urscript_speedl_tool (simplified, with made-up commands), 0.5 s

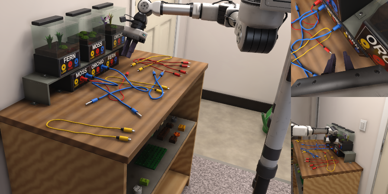R -65 450 1349, -35 88 -33, -68 1 74, 24. Camera 525, 2 44 90, 100 -5 0

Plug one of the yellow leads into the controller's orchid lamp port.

speedl(in_tool([-0.115, 0.026, -0.016, 0.20, 0.02, -0.33]), a=5)
rq_move(199)
